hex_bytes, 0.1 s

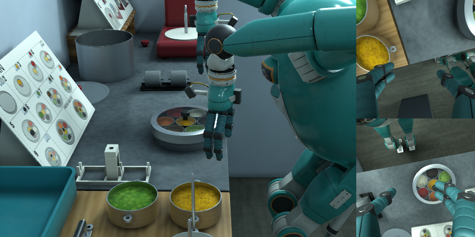R 67 452 1271, 1 100 -2, -19 -2 -98, 80, tips 0 -49 146, 12 47 147, -12 48 147. L 81 530 955, 0 100 0, 37 0 93, 88, tips 0 53 146, 12 -52 147, -12 -52 147. Base. Camera 1463, -1 44 90, 100 3 0

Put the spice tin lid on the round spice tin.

8047F98108008008005CB8008008008008008008008008008008008008008008004DF800800800800800800800800800800800800
